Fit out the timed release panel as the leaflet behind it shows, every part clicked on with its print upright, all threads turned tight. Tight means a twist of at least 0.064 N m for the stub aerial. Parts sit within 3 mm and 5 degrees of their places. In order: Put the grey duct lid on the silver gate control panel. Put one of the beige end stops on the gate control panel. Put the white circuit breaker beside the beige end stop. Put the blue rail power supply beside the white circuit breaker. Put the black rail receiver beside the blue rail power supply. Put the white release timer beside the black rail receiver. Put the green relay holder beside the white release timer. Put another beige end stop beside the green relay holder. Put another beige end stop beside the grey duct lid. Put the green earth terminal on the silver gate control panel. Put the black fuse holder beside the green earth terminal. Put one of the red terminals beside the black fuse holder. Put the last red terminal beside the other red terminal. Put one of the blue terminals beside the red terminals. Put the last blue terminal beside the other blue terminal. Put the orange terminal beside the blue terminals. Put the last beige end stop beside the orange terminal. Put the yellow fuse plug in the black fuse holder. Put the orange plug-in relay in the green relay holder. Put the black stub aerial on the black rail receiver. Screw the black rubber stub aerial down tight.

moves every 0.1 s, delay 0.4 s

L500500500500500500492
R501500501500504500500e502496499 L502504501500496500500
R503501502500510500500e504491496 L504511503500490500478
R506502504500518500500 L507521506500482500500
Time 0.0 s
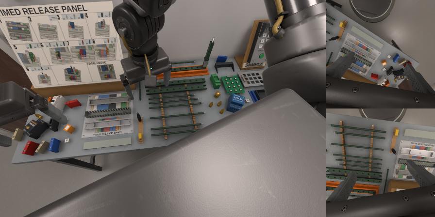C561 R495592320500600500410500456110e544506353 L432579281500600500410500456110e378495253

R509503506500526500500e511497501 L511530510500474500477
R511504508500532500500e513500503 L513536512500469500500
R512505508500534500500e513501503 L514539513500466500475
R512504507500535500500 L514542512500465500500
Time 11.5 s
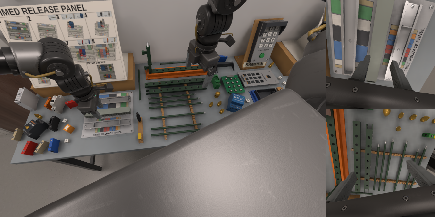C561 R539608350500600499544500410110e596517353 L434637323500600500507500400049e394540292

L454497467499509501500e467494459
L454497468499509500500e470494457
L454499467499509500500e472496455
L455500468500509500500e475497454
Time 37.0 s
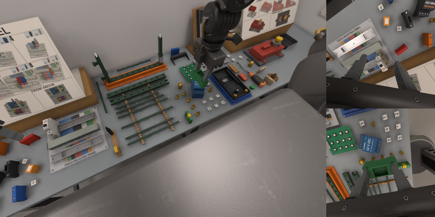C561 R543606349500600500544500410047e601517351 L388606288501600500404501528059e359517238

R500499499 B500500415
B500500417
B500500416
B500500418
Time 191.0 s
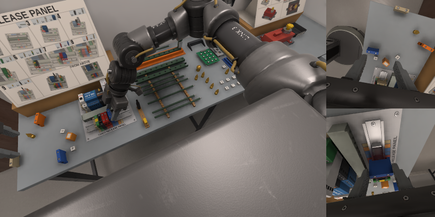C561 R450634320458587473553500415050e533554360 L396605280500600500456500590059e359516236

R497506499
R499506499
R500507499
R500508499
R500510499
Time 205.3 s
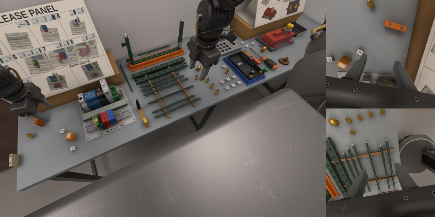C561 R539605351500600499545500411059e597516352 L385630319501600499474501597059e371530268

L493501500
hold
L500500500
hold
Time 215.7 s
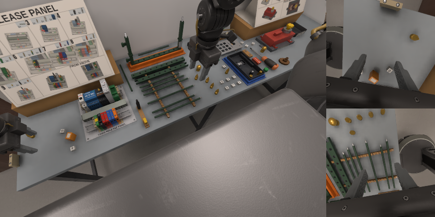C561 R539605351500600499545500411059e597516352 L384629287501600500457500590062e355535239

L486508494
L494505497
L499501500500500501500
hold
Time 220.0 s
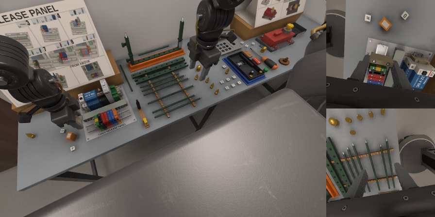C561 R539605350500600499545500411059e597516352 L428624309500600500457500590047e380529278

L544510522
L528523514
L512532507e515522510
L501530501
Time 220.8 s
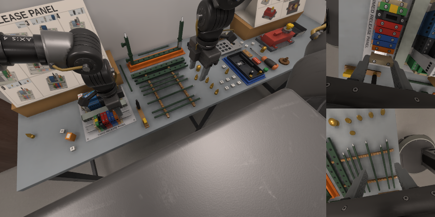C561 R539605350500600499545500411059e597516352 L459633325500600499457500590047e410535300

hold
hold
hold
L498501499
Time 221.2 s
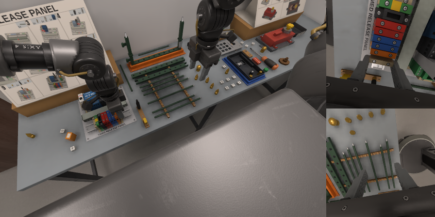C561 R539605351500600499545500411059e597516352 L458637325500600500457500590047e410539300

L497503498
L497505498
L498506499
L499507499
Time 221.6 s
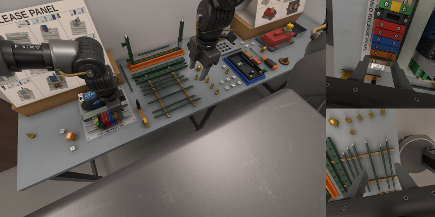C561 R539605351500600499545500411059e597516352 L458637325500600500457500590047e410539300

L500508499
L500508499
L499508500500500501500
L499508499
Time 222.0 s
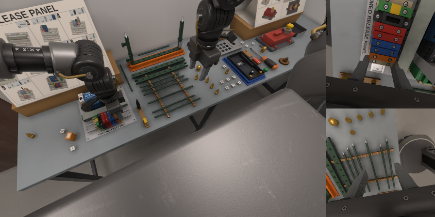C561 R539605351500600499545500411059e597516352 L457639324500600500457500590047e410541300

L499509499
hold
hold
L500506500
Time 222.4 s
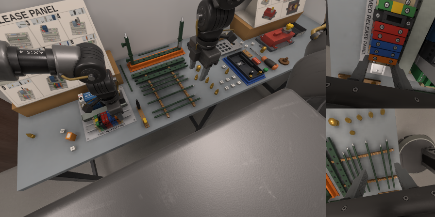C561 R539605351500600500545500411059e597516353 L457641325500600500457500590047e410543301

L500502500
L500500500
L500498500
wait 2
L500500500
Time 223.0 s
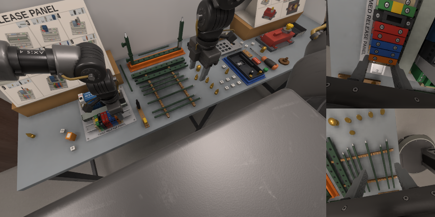C561 R539605351500600499545500411059e597516353 L457641324500600500457500590047e410542301

hold
hold
hold
L500500500500500500510
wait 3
L500496499
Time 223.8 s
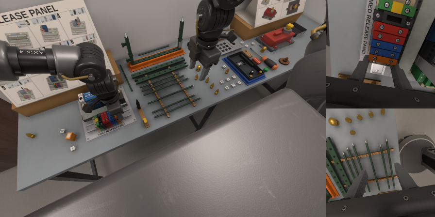C561 R539605351500600499545500411059e597516352 L457641324500600500457500590047e410543300

L500488499
L501479500
L504469499
L512469496500500500490
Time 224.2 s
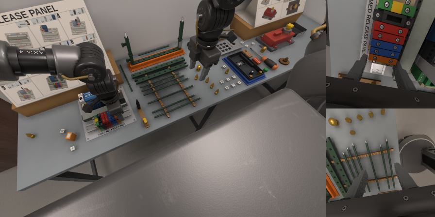C561 R539605350500600499545500411059e597516352 L457641324500600500457500590057e410543300

L527483491
L539499488500500500482
L544508487
L542511487e537509511
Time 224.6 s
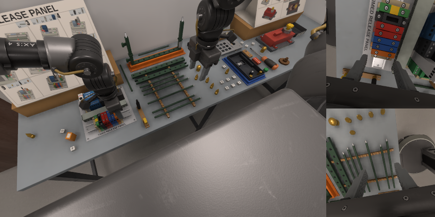C561 R539605350500600499545500411059e597516352 L458633324500600500457500590057e410537300

L536511488e533506508
L528509491e525508506
L520506494e518507504
L513503496
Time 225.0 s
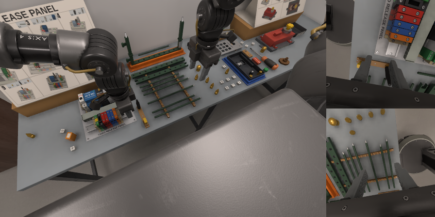C561 R539605351500600499545500411059e597516352 L472630320500600501457499590039e419536303

hold
L501500499
hold
hold
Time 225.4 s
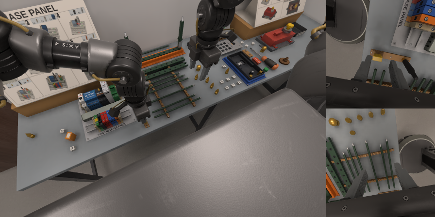C561 R539605351500600499545500411059e597516352 L485633316500600500457499590039e431539306

hold
hold
L499500500
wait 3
L500506500499501500500
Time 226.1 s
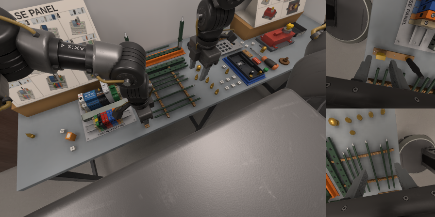C561 R539605350500600499545500411059e597516352 L486634315500600500457500590039e432539306

L501512500
L501515500
L501515500
L500512500
L500508500
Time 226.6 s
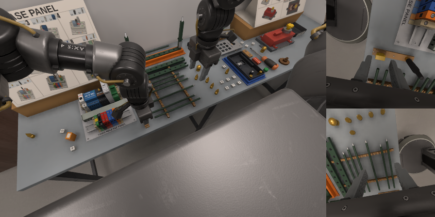C561 R539605351500600499545500411059e597516352 L486635315500600500457500590039e432540306

hold
hold
L500500500500500500471
hold
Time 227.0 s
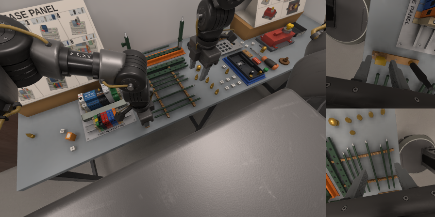C561 R539605350500600499545500411059e597516352 L486641315500600499458500591039e433544306

hold
hold
hold
hold
hold
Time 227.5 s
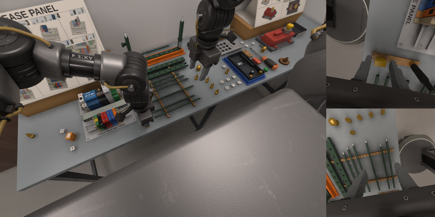C561 R539605351500600499545500411059e597516352 L486641316500600499458500591038e433545306

hold
L500490500
L499479500
L494466500
L486460499
L471464499e470467490
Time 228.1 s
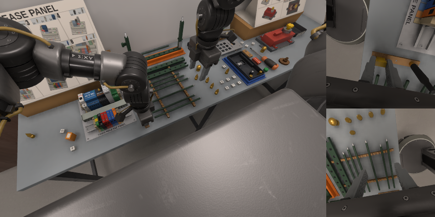C561 R539605351500600499545500411059e597516352 L486641316500600499458500591023e433545306

L457477499e464466486
L447488500e457475483
L444496500e454488482
L444501499e452496480
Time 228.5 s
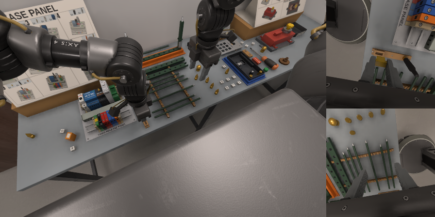C561 R539605350500600499545500411059e597516352 L484629316500600500458500591023e429536305

L445502499e455499479
L451504499e461501480
L459505499e470502483
L471508500
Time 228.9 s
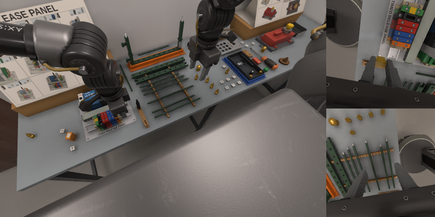C561 R539605351500600499545500411059e597516352 L464622316500600500458500591023e412526299

L483508500
L493505500
hold
L500500500
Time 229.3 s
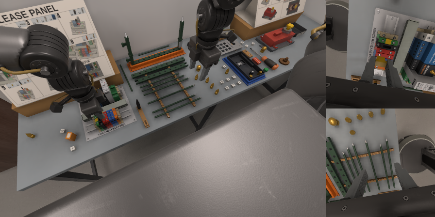C561 R539605351500600499545500411059e597516352 L444624315500600499458501591023e396526290

hold
hold
L500502500500499500500
L500504500
